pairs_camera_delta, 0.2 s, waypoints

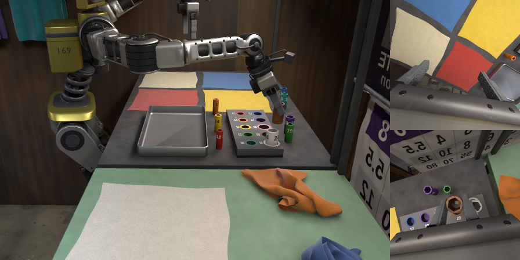R 247 -63 1071, 47 81 34, -5 41 -91, 32. L -24 -385 1460, -1 91 42, 27 41 -87, 110. Base. Camera 507, 1 -91 -42

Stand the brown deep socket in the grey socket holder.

R: position x=-19 y=+4 z=+14 rotation rx=+0.2 ry=-0.2 rz=+0.2 grip=-10 | L: position x=+0 y=+0 z=+0 rotation rx=+0.0 ry=+0.0 rz=-0.1 | base forward=+0 left=+0 turn_left=+0.0
